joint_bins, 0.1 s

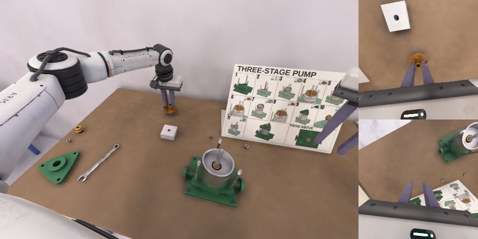R joints 106 45 -89 92 -78 102 -107, 482 -241 204, 0 0 -100, 42 91 0, 34. L joints 93 30 -101 54 91 -73 32, 664 277 58, 21 2 -98, -12 99 0, 21. Torso joints 356. Base. Head 21 43. Camera 148 30 481, 69 26 -68, 36 -93 0

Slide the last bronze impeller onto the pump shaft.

128 128 128 128 128 128 128 68 129 128 128 128 128 127 128 0 128 128 128 128 128 128
